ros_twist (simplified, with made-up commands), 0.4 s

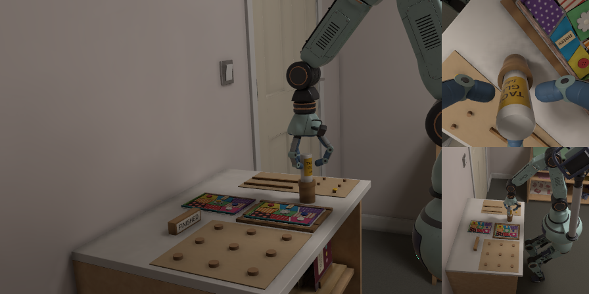R 323 -45 902, 0 0 -100, 98 18 0, 44, tips 0 -31 132, 26 15 132, -26 15 132. Base. Camera 51 1199 1253, 38 -90 -22, -93 -37 -7

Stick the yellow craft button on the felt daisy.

twist: {linear: {x: -0.001, y: 0.001, z: 0.044}, angular: {x: 0.00, y: 0.00, z: 0.00}}
gripper: {position: 0.046}
thumb: {thumb_x: 0.000, thumb_y: 0.000, thumb_z: 0.000}
index: {index_x: 0.000, index_y: 0.000, index_z: 0.000}
middle: {middle_x: 0.000, middle_y: 0.000, middle_z: 0.000}
cmd_vel: {linear: {x: 0.000, y: 0.000}, angular: {z: 0.000}}
